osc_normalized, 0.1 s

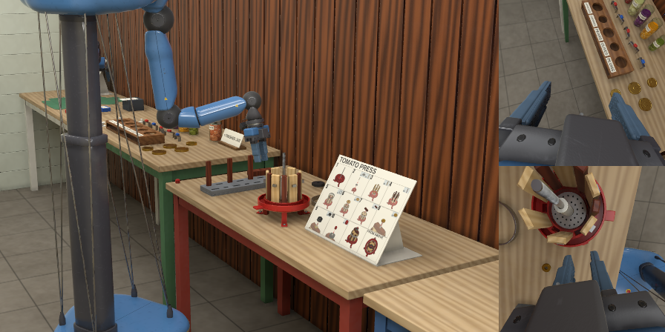R 282 -535 982, -4 -22 -98, -98 17 0, 28. L 460 512 1196, 53 41 -74, 62 -79 0, 94. Base. Camera -2069 -2100 1673, 80 55 -25, 57 -82 0

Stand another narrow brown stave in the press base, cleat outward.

[0.105, 0.141, -0.016, 0.027, -0.003, 0.142, 0.41, 0.000, 0.000, 0.000, 0.000, 0.000, 0.000, -1.00, 0.000, 0.000, 0.000]
